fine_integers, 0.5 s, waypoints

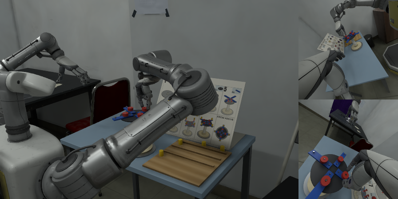R 593 14 193, 1 -1 -100, 25 97 -1, 17, tips 15 28 134, 16 74 136, 7 47 80, -11 44 71. L 510 448 235, 0 0 -100, -36 93 0, 104, tips 6 35 118, 25 -136 118, 7 -137 118, -12 -138 114. Base. Camera -252 -830 611, 68 66 -31, 68 -73 -5
59250,1375,19289,3872,31024,-196,1693,1474,2753,13446,1639,7445,13567,710,4687,8021,-1078,4361,7112,51006,44760,23482,5721,-30862,47,10370,611,3516,11750,2451,-13613,11785,667,-13677,11826,-1161,-13763,11400,0,0,0

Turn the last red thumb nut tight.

59174,1471,19118,-13183,28482,-44,1749,1459,2761,13446,1624,7413,13563,705,4698,8043,-1078,4374,7137,50898,44845,23471,5568,-30884,87,10370,583,3508,11746,2448,-13611,11789,665,-13693,11820,-1153,-13664,11457,44,7,-3
